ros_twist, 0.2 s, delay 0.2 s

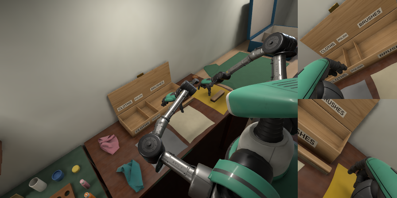R 492 -445 907, 10 -1 -100, 99 -12 10, 58, tips 15 -3 125, 15 95 126, 6 43 73, -10 40 66, -21 39 59. L 492 -74 1038, 0 0 -100, -100 0 0, 96, tips 15 12 123, 21 -106 124, 4 -106 125, -13 -107 122, -28 -104 102. Base. Camera 72 438 1692, 60 -47 -65, -71 -69 -15

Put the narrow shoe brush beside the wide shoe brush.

right_twist: {linear: {x: 0.069, y: 0.108, z: 0.010}, angular: {x: -0.03, y: -0.16, z: 0.00}}
right_gripper: {position: 0.050}
right_thumb: {thumb_x: 0.000, thumb_y: 0.026, thumb_z: -0.001}
right_index: {index_x: 0.000, index_y: -0.016, index_z: -0.001}
right_middle: {middle_x: 0.000, middle_y: 0.000, middle_z: 0.000}
right_ring: {ring_x: 0.000, ring_y: 0.000, ring_z: 0.000}
right_little: {little_x: 0.000, little_y: 0.000, little_z: 0.000}
left_twist: {linear: {x: 0.000, y: 0.000, z: 0.000}, angular: {x: 0.00, y: 0.00, z: 0.00}}
left_gripper: {position: 0.096}
left_thumb: {thumb_x: 0.000, thumb_y: 0.000, thumb_z: 0.000}
left_index: {index_x: 0.000, index_y: 0.000, index_z: 0.000}
left_middle: {middle_x: 0.000, middle_y: 0.000, middle_z: 0.000}
left_ring: {ring_x: 0.000, ring_y: 0.000, ring_z: 0.000}
left_little: {little_x: 0.000, little_y: 0.000, little_z: 0.000}
cmd_vel: {linear: {x: 0.000, y: 0.000}, angular: {z: 0.00}}
